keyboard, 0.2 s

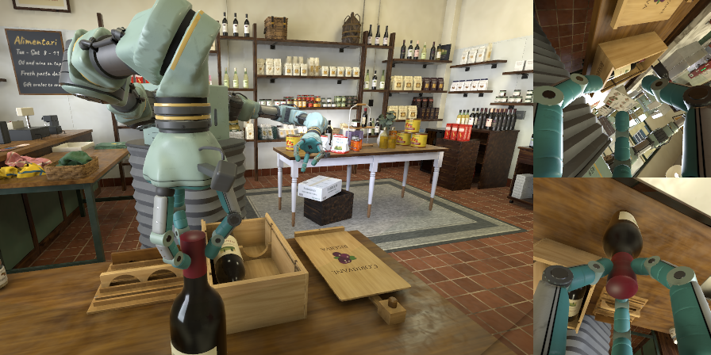R -92 181 317, -1 100 0, -99 0 -12, 23, tips 0 -20 146, 17 10 146, -17 9 146. L 146 231 1038, -29 57 -77, 87 -19 -46, 50, tips 0 33 147, 28 -17 146, -28 -16 147. Base. Camera 1282, 0 27 96, 100 0 0

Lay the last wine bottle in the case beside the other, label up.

R> r1 s1 x14 index 1 0 1
